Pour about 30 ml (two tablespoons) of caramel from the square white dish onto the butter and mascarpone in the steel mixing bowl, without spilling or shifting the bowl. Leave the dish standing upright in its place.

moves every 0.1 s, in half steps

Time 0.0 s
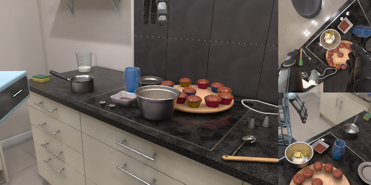C519 R516500460501600500491500600152t500408676i530590678m500590678r470590678e437397383

hold
R497506505500498500500t500503500i500497500m500497500r500497500
R489516515498492501500t500507500i500493500m500493500r500493500
R480532528497484500500t500510500i500490500m500490500r500490500
R470546542497478500500t500509500i500493500m500493500r500493500
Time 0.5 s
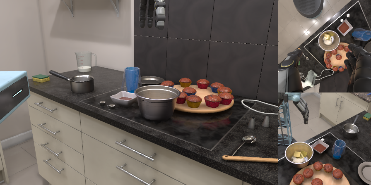C519 R513505465501600499482501598142t500416677i530581679m500581679r470581679e438398385

R461562556496472501500t500504502i500499501m500499501r500499501
R455572566496468501500t500497499i500500499m500500499r500500499
R451578572494466502500t500500499i500497499m500497499r500497499
R448578575494464502500t500502498i500497499m500497499r500497499
R450580573496462501500t500504499i500497500m500497500r500497500
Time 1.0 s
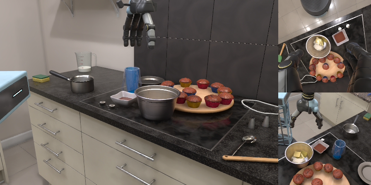C519 R500525483500600493453506588136t500418676i530578678m500578678r470578678e444406399

R448580572496462501500t500505501i500497501m500497501r500497501
R448580572496464501500t500512503i500493502m500493502r500493502
R448580575496464501500t500501500i500499500m500499500r500499500
R450580570496464501500t500503501i500499500m500499500r500499500
R451582569496464501500t500496498i500503499m500503499r500503499
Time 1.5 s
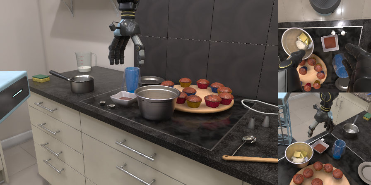C519 R487548503502599488425510566128t500424677i530575679m500575679r470575679e449419417

R456588559496468501500t500497499
R463598549498474501500
R475596530500482500500e505552551
R486588512500488500500e503542540
R493566501
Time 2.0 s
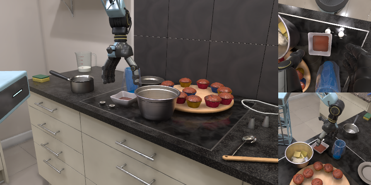C519 R479572512503599485414511550131t500421676i530576678m500576678r470576678e451434433

R500546494
R502524493
R500508497
hold
hold
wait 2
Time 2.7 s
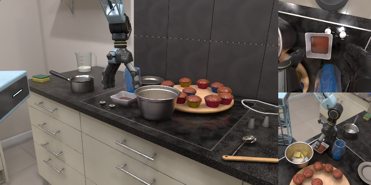C519 R480577512504599486414510550131t500421676i530576678m500576678r470576678e452437435

R506500498506498498500
R513504494509498495500
R519518486
R520536480503500497500
R520548480
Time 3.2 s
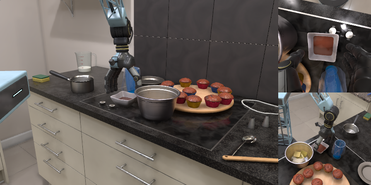C519 R483581509506599490414511550132t500421676i530576678m500576678r470576678e454437433

R515548481
R509540486
R505528490
R502512496
hold
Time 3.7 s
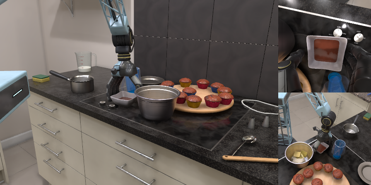C519 R486590506507599490414511550132t500421676i530576678m500576678r470576678e456441435

hold
R500502500t500505500i500497500m500497500r500497500
Rt500508500i500494500m500494500r500494500
Rt500511500i500491500m500491500r500491500
Rt500509500i500489500m500489500r500489500
Rt500507500i500489500m500489500r500489500
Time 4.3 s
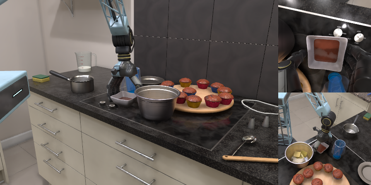C519 R486591506507599490414511550114t500431676i530568678m500568678r470568678e456441435

Rt500505500i500489500m500489500r500489500
Rt500505500i500489500m500489500r500489500
Rt500506500i500488500m500488500r500488500
Rt500508500i500495500m500495500r500495500
R500500500t500505500i500502500m500502500r500495500
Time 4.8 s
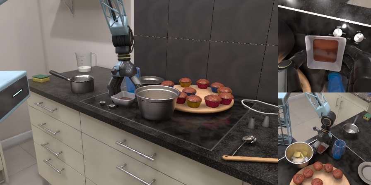C519 R486591506507599490414511550094t500436676i530554678m500554678r470552678e456441435

Rt500501500i500499500m500499500r500499500
Rt500507501i500494500m500494500r500496500
Rt500513500i500489499m500489499r500493499
Rt500515500
Rt500518499i500487499m500487499r500490499
hold
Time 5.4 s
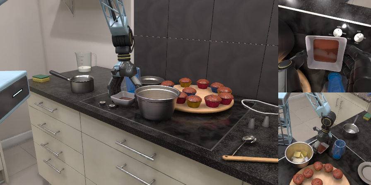C519 R486591506507599490414511550092t500438676i530554678m500554678r470551678e456441435

R499496498
R499484498
R500468500
R500444500
R502424499
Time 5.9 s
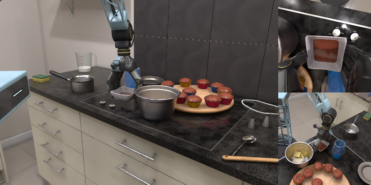C519 R485582507507599490414511550092t500439676i530554678m500554678r470551678e455437433

R503408497500502503500
R508400493500506506500
R517404480499512511500
R529416464499520517500
R536440453500526521500
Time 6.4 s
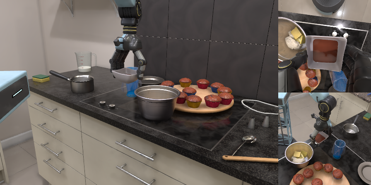C519 R490559501497599490420503559092t500439676i530554678m500554678r470551678e456426420

R540464449500528524500
R540484449498528525500
R540492449498528525500
R542496447500528524500
R539496447500528524500e542514466
